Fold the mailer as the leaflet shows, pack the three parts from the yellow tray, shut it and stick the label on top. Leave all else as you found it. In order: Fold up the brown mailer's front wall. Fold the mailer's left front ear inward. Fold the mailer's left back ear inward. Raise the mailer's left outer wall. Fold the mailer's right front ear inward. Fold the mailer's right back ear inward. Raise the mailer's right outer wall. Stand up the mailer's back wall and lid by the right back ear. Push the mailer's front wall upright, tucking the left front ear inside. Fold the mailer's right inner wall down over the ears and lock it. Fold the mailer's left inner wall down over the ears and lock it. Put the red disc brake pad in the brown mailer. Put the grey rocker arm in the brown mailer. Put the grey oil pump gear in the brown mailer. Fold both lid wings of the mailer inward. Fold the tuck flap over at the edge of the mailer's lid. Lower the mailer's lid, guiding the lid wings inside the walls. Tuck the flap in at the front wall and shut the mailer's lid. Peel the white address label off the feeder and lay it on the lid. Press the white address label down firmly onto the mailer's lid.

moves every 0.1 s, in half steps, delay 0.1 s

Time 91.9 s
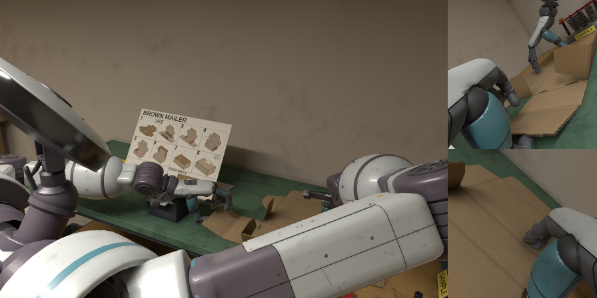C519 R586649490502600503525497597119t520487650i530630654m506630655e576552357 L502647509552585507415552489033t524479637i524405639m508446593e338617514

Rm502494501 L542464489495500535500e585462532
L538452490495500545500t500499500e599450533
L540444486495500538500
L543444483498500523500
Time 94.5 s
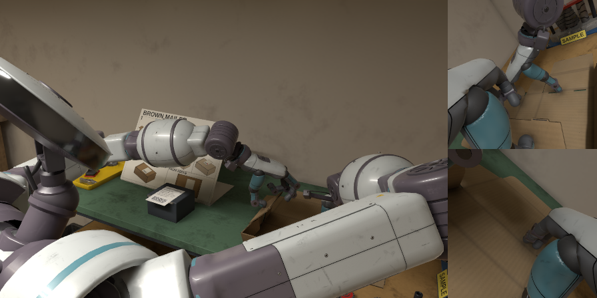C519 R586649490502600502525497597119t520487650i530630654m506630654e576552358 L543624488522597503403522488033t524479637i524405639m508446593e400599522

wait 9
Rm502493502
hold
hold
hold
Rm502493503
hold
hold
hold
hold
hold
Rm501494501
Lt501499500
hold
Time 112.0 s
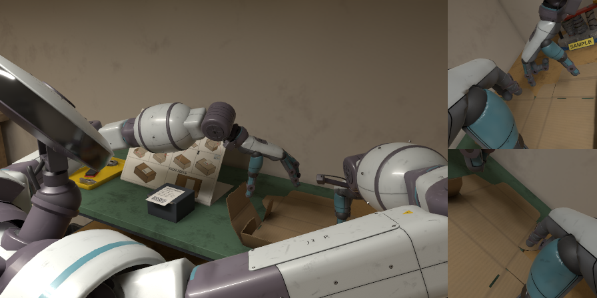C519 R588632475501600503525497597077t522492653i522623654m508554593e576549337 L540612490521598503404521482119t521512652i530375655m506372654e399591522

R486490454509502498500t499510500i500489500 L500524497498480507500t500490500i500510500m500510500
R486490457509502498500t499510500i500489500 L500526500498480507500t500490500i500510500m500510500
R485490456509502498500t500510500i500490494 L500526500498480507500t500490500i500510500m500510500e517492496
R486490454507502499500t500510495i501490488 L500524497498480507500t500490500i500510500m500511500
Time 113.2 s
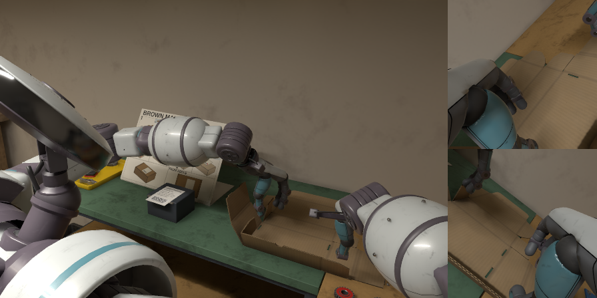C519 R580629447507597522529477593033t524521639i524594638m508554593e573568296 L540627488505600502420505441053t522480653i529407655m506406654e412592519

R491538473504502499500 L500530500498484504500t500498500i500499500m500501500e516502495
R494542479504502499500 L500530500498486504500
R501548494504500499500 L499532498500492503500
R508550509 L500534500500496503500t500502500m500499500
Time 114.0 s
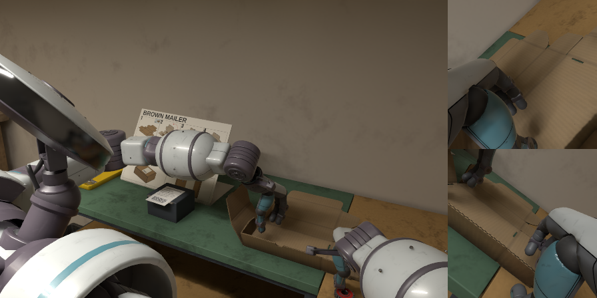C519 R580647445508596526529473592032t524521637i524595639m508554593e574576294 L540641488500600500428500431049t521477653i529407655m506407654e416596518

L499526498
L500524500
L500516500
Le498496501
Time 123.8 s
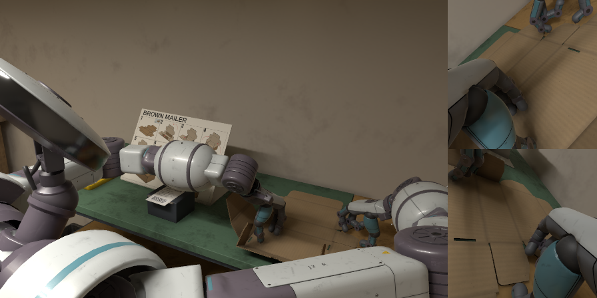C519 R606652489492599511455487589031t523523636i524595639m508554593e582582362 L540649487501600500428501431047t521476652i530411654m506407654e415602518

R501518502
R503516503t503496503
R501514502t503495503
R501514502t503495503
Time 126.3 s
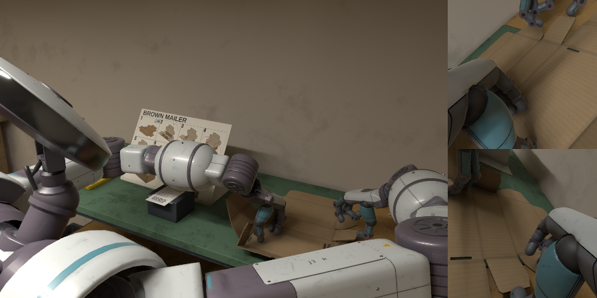C519 R603644492493599511455487588034t522519638i524595639m508554593e582578362 L540649488501600500428500430047t520477652i529412654m506407654e415602518

R471484521
R471490521t505504498
R493504511
R529516492503502503500
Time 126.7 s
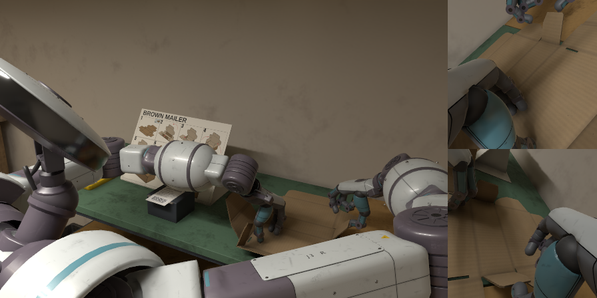C519 R598638495492599511455487588030t524524635i524595639m508554593e581575363 L540649488501600500428501430047t520476652i529411654m506407654e415602518

R549534478505502503500t502500501
R548550477t500499502
R530558486501500502500t498497502
R512554498t497498501
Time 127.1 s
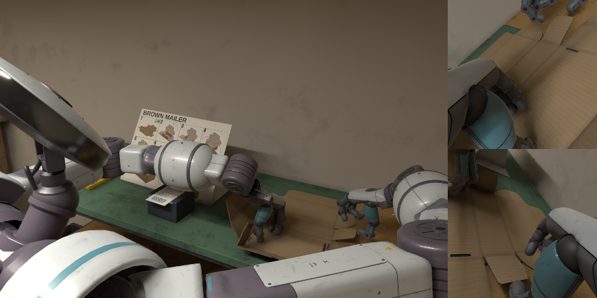C519 R606645490491599513456484588030t526524636i524595639m508554593e582579361 L540649488501600500428501430047t521477652i530411654m506407654e415602518

R493542508
R477526516
R469506522
R466488525t500499500
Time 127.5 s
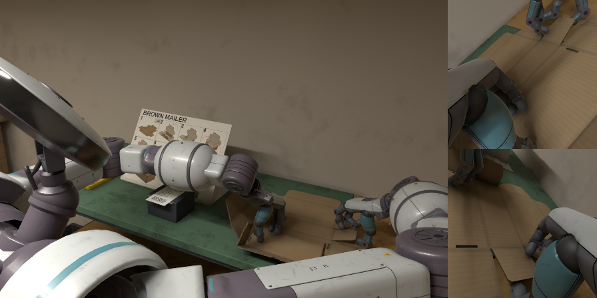C519 R603651492491599513456484588032t524522637i524595639m508554593e582583361 L540649488501600500428501430047t521477652i530411654m506407654e415602518

R466476525
R468466524
R465466526
R459474528
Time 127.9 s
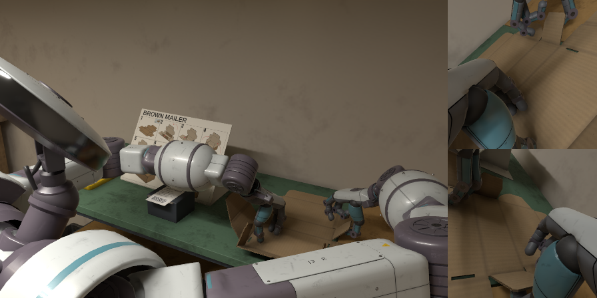C519 R595644496491599513456484588033t524521637i524595639m508554593e582579363 L540649488501600500428501430047t521477652i530411654m506407654e415602518

R454490529
R453502531t500501500
R453518531
R456528528t500501500
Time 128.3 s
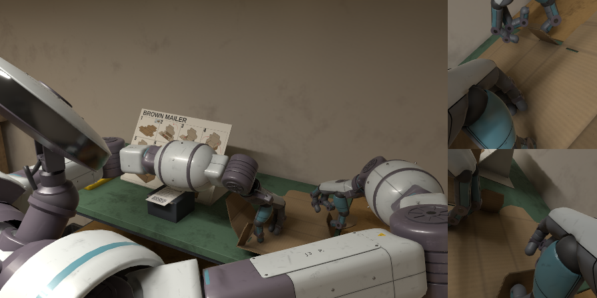C519 R585642502491599513455485588033t523521637i524595639m508554593e581575365 L540649488501600500428501430047t521477652i530411654m506407654e415602518

R466534522
R478534518
R486532511
R492530509
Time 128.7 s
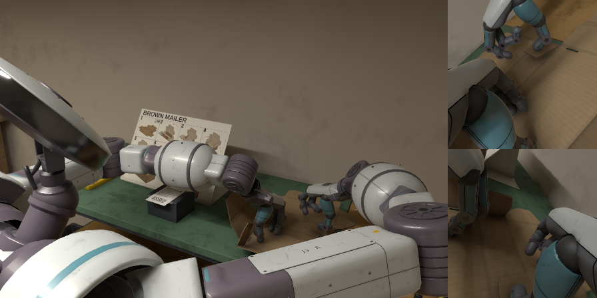C519 R577647505491599513455485588032t523521637i524595639m508554593e580576368 L540649488501600500428501430047t521477652i530411654m506407654e415602518

R497522505
R501514504
hold
hold
R501488507
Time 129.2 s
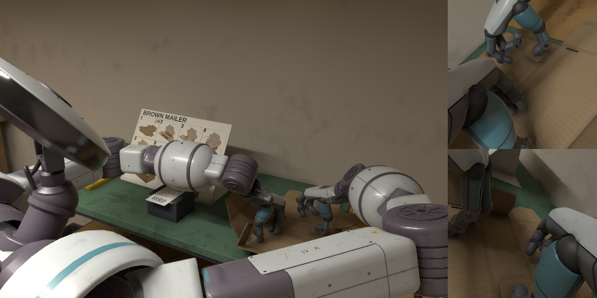C519 R576649506491599513456485588032t523522637i524595639m508554593e580577369 L540649488501600500428501430047t521476652i530411654m506407654e415602518

R503462507501496502500t502500501
R515436503
R527428496498498501500t501500500
R535422492t499500500e500484490
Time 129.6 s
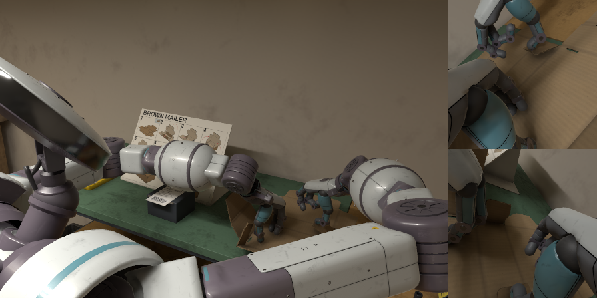C519 R577642506491599513454484587032t524522637i524595639m508554593e579574369 L540649488501600500428501430047t521477652i530411654m506407654e415602518

R534428488
R532450482
R525472477
R531502459
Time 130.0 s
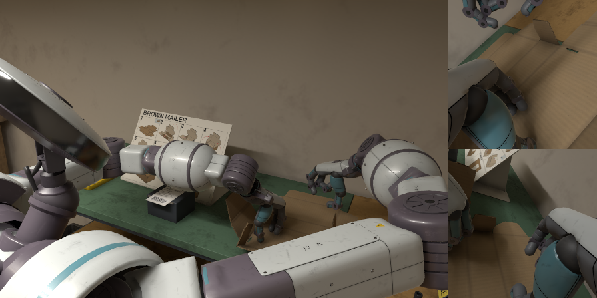C519 R582627504491599513454485587032t523522637i524595639m508554593e580570366 L540649488501600500428501430047t521477652i530411654m506407654e415602518

R542526438
R553540416
R561546404
R565548396497500500500
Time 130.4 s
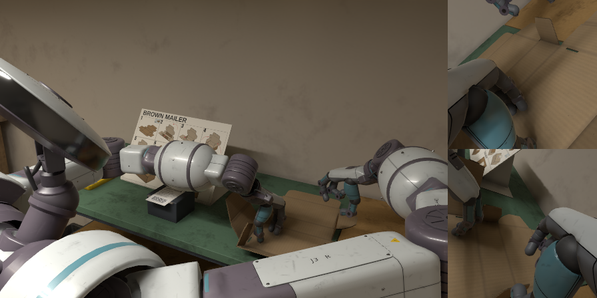C519 R590628490491599512454485587032t523522637i524595639m508554593e582572354 L540649488501600500428501430047t521477652i530411654m506407654e415602518

R567548395
R563546400
R558544409
R547542428
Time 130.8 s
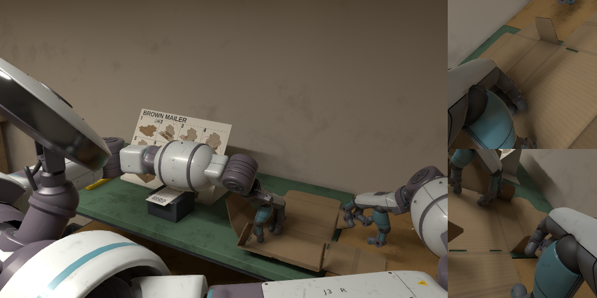C519 R603637467492599512454485588032t523522637i524595639m508554593e583578336 L540649488501600500428501430047t521477652i530411654m506407654e415602518

R535544448
R520550474
R509552492
R504536502
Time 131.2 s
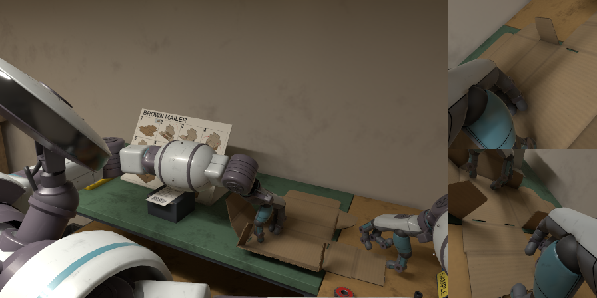C519 R610646455491599512454485588032t523522637i524595639m508554593e583582328 L540649488501600500428501430047t521477652i530411654m506407654e415602518

hold
hold
hold
hold
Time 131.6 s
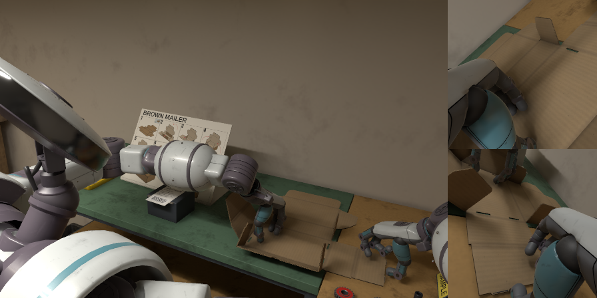C519 R610649455491599512454486588032t523522637i524595639m508554593e583583328 L540649488501600500428501430047t521477652i530411654m506407654e415602518

hold
R504508505
R505508506
R508508507
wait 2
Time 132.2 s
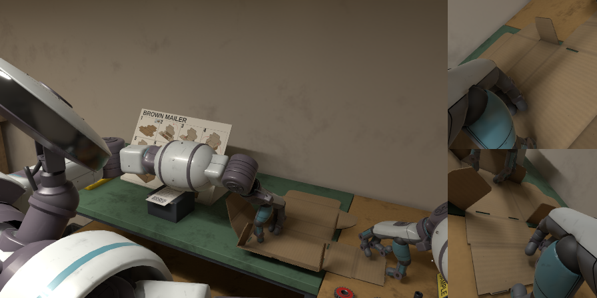C519 R611650455491599511454486588032t523522637i524595639m508554593e583583329 L540649488501600500428501430047t521477652i530411654m506407654e415602518

R503506503
hold
R503512503
R505518503
R505520503
R504516502
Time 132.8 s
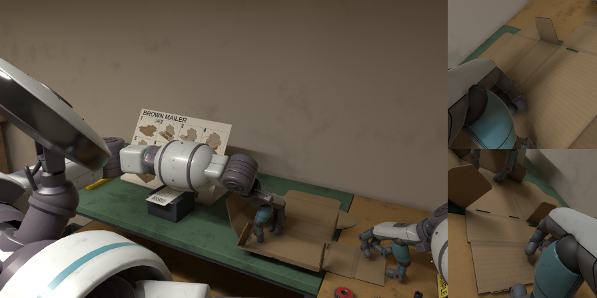C519 R611651455491599511454486588032t523522637i524595639m508554593e583584329 L540649488501600500428501430047t521477652i530411654m506407654e415602518

R503514503
hold
Rt501499500
Rt501499501
hold
R503510503t501498501
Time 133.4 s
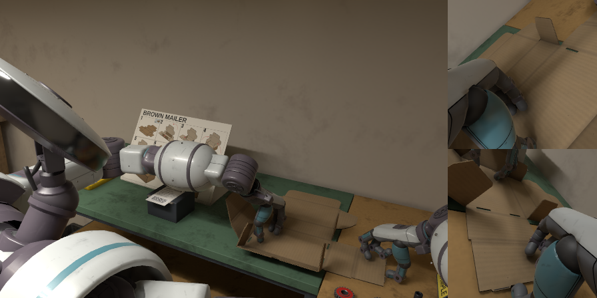C519 R611652455492599511454486588032t523522636i524595639m508554593e583584329 L540649488501600500428501430047t521476652i530411654m506407654e415602518

hold
R498510504t501498501
R491510505
R485510507t501499502
R485510510
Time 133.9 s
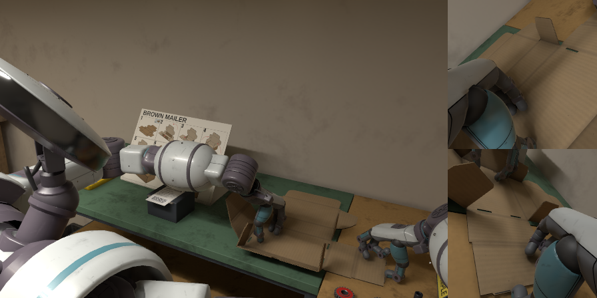C519 R610652456492599511454486588034t521520637i524595639m508554593e583584329 L540649488501600500428501430047t521477652i530411654m506407654e415602518

R488510510t504501501
Rt506502500
R493506508500500503500t508503499
R492496509
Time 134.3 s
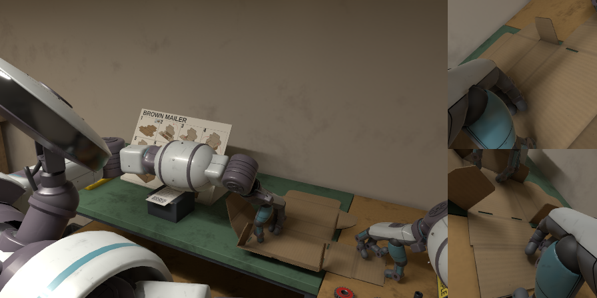C519 R609651456492599511453487587035t519519639i524595639m508554593e583583329 L540649488501600500428501430047t520477652i529411654m506407654e415602518

R490482510t509504498
R487470513t509505497
R480466516t510506497 L500536500
R475468520t510507496
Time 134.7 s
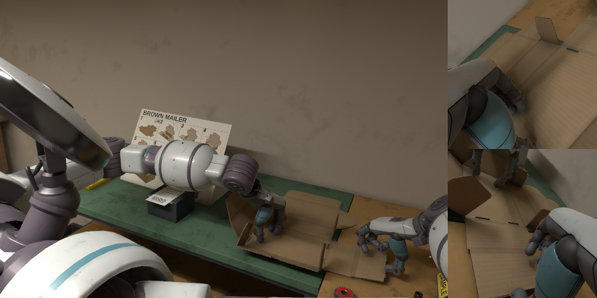C519 R608646456492599511453487587036t521518639i524595639m508554593e583582329 L540649488501600500428500430048t519477652i529412654m506407654e415602518

R472472523
R469478522t508507496
R466488525t507506497
R472496523
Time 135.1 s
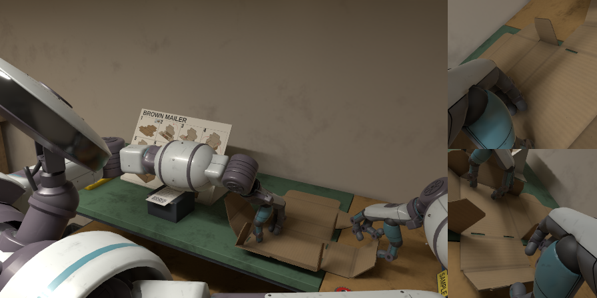C519 R604639458492599511453487587032t525522636i524595639m508554593e583578329 L540649488501600500428501430048t517478652i529411654m506407654e415602518

R505512503503502503500
R541524484t500500502
R557542475504502502500
R549554478t497498502
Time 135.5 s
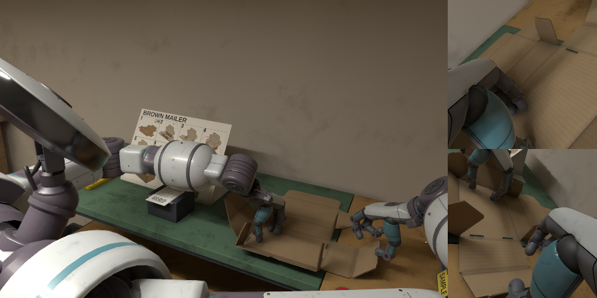C519 R606639458491599511453486587029t529525635i524595639m508554593e583578329 L539649488501600500428501431048t518477652i530411654m506407654e415602518

R531556488t495497502
R513554497
R493540508t497498501
R479526515
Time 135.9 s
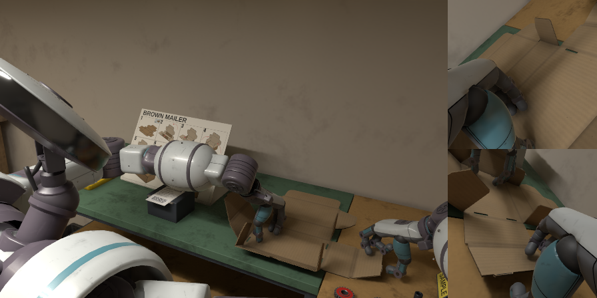C519 R610649455491599512454485587032t525522637i524595639m508554593e583583328 L539649488501600500428501431048t518478652i530411654m506407654e415602518

R474498519503500503500
R477476516507500505500
R480456516
R478444518505500503500
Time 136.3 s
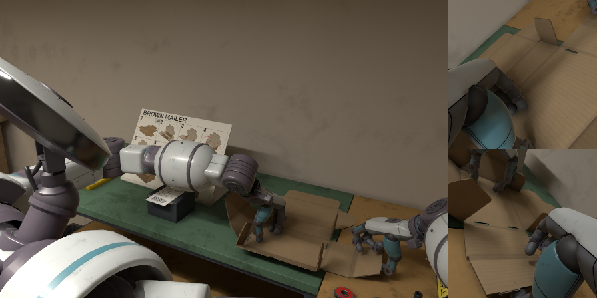C519 R605647458489598515454481587032t524521638i524595639m508554593e583583328 L540649488501600500428501431048t518478652i530411654m506407654e415602518

R472440523
R468444524
R459452528
R453456531
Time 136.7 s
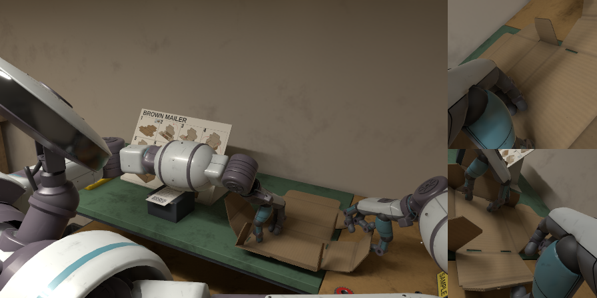C519 R598634462488598517454479586033t524521638i524595639m508554593e583578327 L540649488501600500428501431048t518478652i530411654m506407654e415602518

R450464533t500501499
R447470533
R444478535
R441486538e500490516
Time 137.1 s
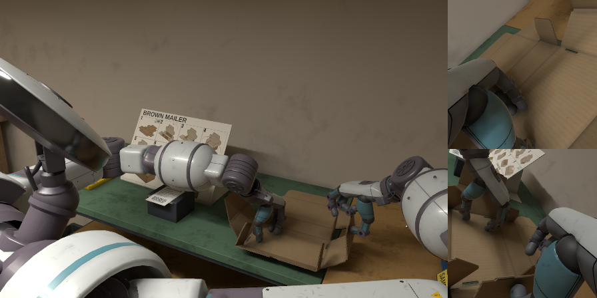C519 R586625468488598517454480586033t523521637i524595639m508554593e582573329 L540649488501600500428501431048t518478652i530411654m506407654e415602518

R438494537
R439502536t500501500
R447506533
R456510528
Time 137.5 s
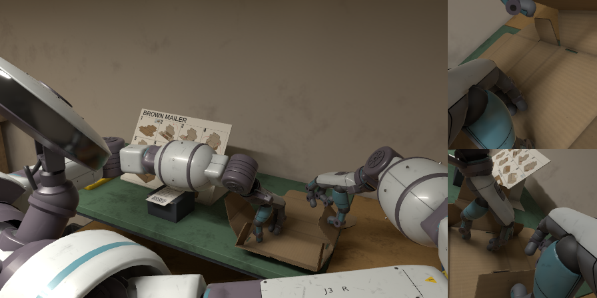C519 R572623475488598517454480586032t523522637i524595639m508554593e582571333 L540649488501600500428501431048t518478652i530411654m506407654e415602518

R475510517
hold
hold
hold
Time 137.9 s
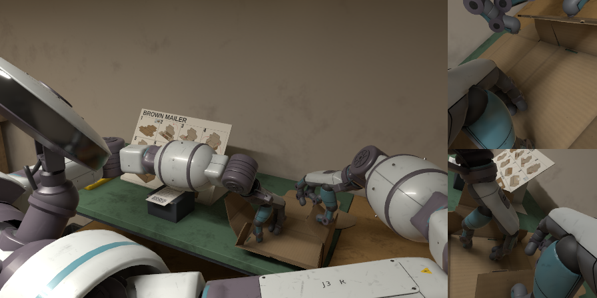C519 R567624478488598517454480587032t523522637i524595639m508554593e582569336 L540649488501600500428501431048t518478652i530411654m506407654e415602518

R508480501
R516454500t501502497i501498497
R523446502500498500500t501505496i501495496 Lt503500501i500496500m500499500
R527460511499494498500t501508497i501492497 L503534500t503501501i500494500m500498500
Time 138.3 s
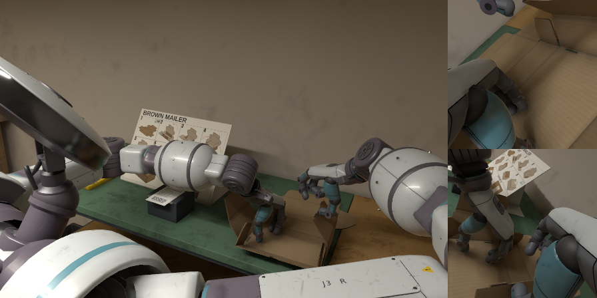C519 R569617477488598517454479586030t524523635i524593637m508554593e582568335 L540649488501600500428501431048t518478652i530411654m506407654e415602518

R537492527496486495500i500496499 L503516500t503503501i500494500m500497500
R545522540495476491500t500501500i500496500 L504496499500502500500t504502501m500498501
R554554554494466487500t500499500i500497500 L509490498502514499500t504507501i500491501m500495501
R559564563495462484500t500502500 L510488497502530499500t502509500i500490500m500493500
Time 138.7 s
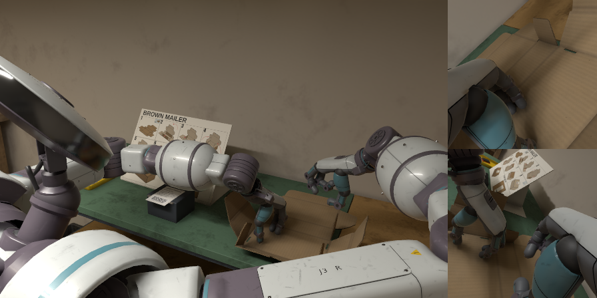C519 R575615482490598514445483582021t524529633i525587635m508554593e581567344 L540649487500600500428499431053t520479653i530406654m506405654e415602517

R562572568493460482500t500499500i500499500 L509490495502538499500t500510500i500490500m500491500e478492508
R562572568492460481500t501504499i501495499m500500498 L509494495499540498500t499510500i500491500m500490500e479494506
R555566558492466483500t500501500i500499500m500501500 L511496494499542498500t500510500i500491500m500489500e481500505
R544556544494472487500t500501500i500499500m500500501 L512498496499542498500t500511500i500490500m500489500e485504504
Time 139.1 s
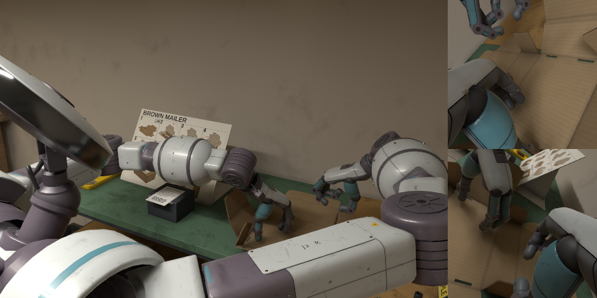C519 R590631496499600508420494560017t524531633i526582635m508554592e579573371 L542647486500600501411500454078t521491653i530392654m506393655e413600518

R527550527497484490500t500501500i500502500 L511496494499542498500e490504503
R512544511i500501500 L511496491499542498500e496504501
R504526502 L511496491499542498500
R502510499 L511500494499542498500
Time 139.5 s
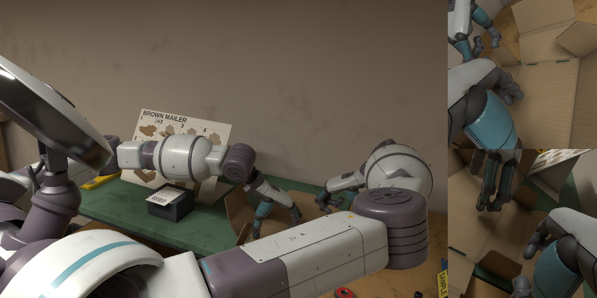C519 R595641501503600506414500552016t524532633i526584635m508554593e574579387 L545646485500600501401500484096t521501653i530384654m506384655e411601519

R500502500500500500500 L509506495498536501500
L507510497498530501500
R500502500 L507514497499520498500
L504518499499510498500
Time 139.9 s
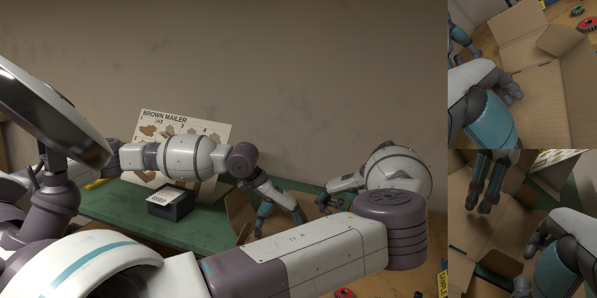C519 R595641501503600506414500552016t524532633i526584635m508554593e574579387 L546647484500600500400500509097t521501653i530384654m506384655e412603519

L502514499500504500500
hold
hold
hold
hold
